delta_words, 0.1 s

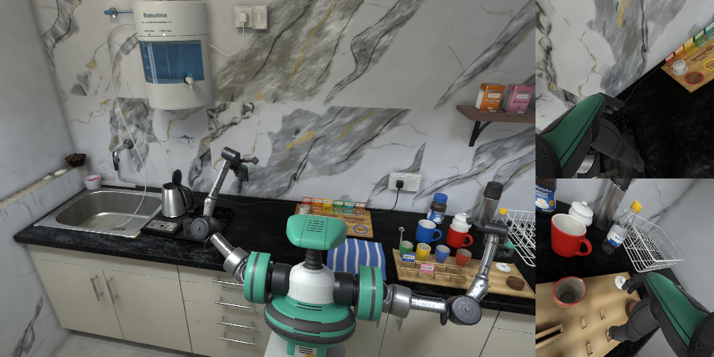R 926 895 1037, 2 100 2, 86 -2 50, 73, tips 16 3 124, 24 90 126, 7 90 126, -10 40 66, -21 39 60. L -123 702 1337, 0 100 0, -20 0 -98, 96, tips 15 12 123, 21 -106 124, 4 -106 125, -13 -107 122, -28 -104 102. Base. Camera 1010, 0 45 89, 100 1 0

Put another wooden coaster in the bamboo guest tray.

R right 50 down 2 near 27 cw 1 open 1t500500500i500500500m500500500r500500500l500501499 L down 1 B500500500
